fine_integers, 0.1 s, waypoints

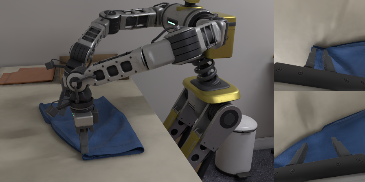R 557 107 846, 37 1 -93, 2 -100 0, 70. L 505 348 814, 0 0 -100, 2 -100 0, 20. Base. Camera 568 1192 1291, -24 -91 -34, -97 25 0
55701,10681,84646,-30815,-274,-5964,7029,50455,34782,81435,31397,340,-39,2017,0,0,0

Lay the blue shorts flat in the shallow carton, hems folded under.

55740,10635,84630,-30803,-440,-5768,7029,51257,34568,83224,31383,511,78,2017,20,0,0
